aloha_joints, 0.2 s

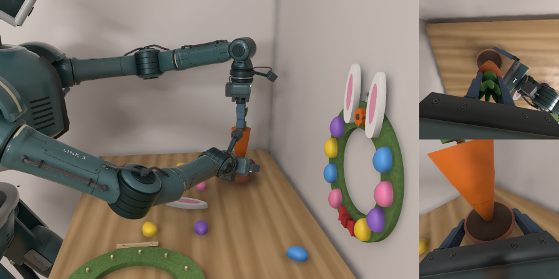R joints 61 4 -78 59 -100 18 -21, 607 166 843, 45 79 -41, 87 -49 0, 98. L joints 91 19 -77 52 82 -101 -163, 609 169 978, 0 0 -100, -26 -97 0, 30. Torso joints 344. Base. Camera 384 -919 1317, 11 94 -33, 99 -12 0
[1.589, 0.330, -1.337, 0.910, 1.437, -1.769, -2.838, 0.28, 1.071, 0.063, -1.367, 1.024, -1.745, 0.315, -0.369, 0.89, 0.344, 0.000, 0.000, 0.000]

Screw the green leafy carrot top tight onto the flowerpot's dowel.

[1.589, 0.331, -1.336, 0.911, 1.437, -1.769, -2.839, 0.39, 1.071, 0.067, -1.368, 1.031, -1.754, 0.314, -0.361, 0.85, 0.344, 0.000, 0.000, 0.000]
